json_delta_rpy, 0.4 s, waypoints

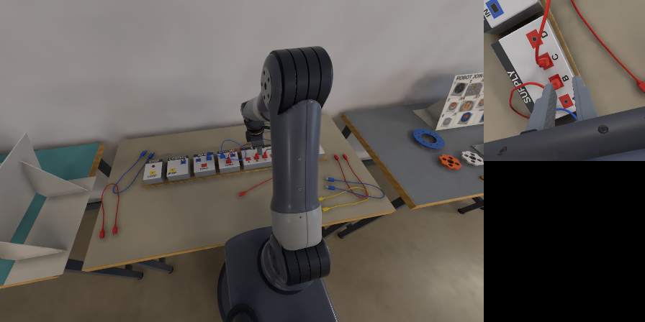R 504 -29 148, -3 -19 -98, -99 15 0, 23. Base. Head -10 54. Camera 13 141 770, 58 -10 -81, -18 -98 0

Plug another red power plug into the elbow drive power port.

{"arm": {"position": {"x": -55.3, "y": 11.7, "z": -4.0}, "rotation": {"roll": 24.4, "pitch": -3.5, "yaw": 8.4}}, "base": {"forward": 0.1, "left": -0.2, "turn_left": 0.0}, "head": {"pan": 0.1, "tilt": 0.0}}
